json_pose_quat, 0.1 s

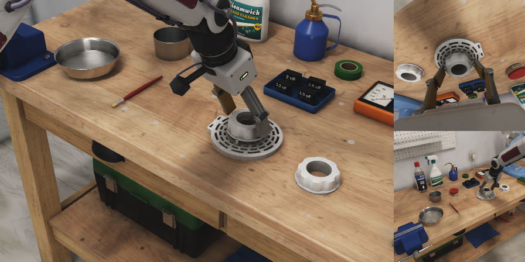R 737 -29 53, 39 -8 -92, 20 98 0, 85. Camera -15 -525 685, 62 51 -60, 63 -78 0
{"arm": {"position": [0.737, -0.029, 0.053], "rotation": [0.203, 0.097, 0.974, -0.019], "gripper": 0.085}}

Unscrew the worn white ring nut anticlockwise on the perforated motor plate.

{"arm": {"position": [0.737, -0.028, 0.053], "rotation": [0.199, 0.219, 0.954, -0.044]}}
